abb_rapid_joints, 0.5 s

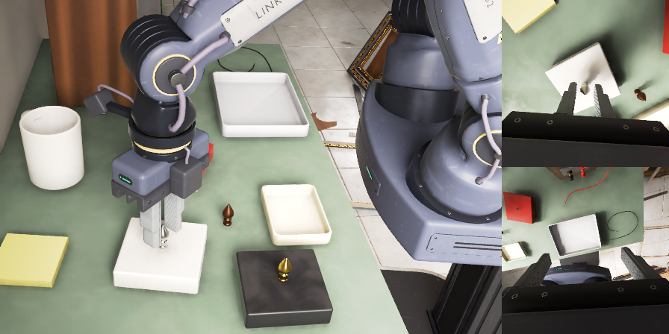R joints -28 20 3 70 -18 100 29, 433 -112 1115, 0 0 -100, 0 -100 0, 110. L joints -20 38 -49 87 10 58 120, 498 338 855, 0 0 -100, -57 -82 0, 26. Torso joints 418. Camera 432 850 1320, -5 -81 -58, -100 0 9
T_ROB_R: MoveAbsJ [-27.7,19.9,2.8,70.3,-18.4,99.8,28.8], vmax, fine, tool0;
T_ROB_R: g_MoveTo 110.0;
T_ROB_L: MoveAbsJ [-19.8,38.0,-48.5,87.4,10.5,58.3,120.3], vmax, fine, tool0;
T_ROB_L: g_MoveTo 26.4;
Set_torso [418.2];

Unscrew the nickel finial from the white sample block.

T_ROB_L: MoveAbsJ [-9.6,32.9,-31.5,87.6,-2.9,57.5,61.0], vmax, fine, tool0;
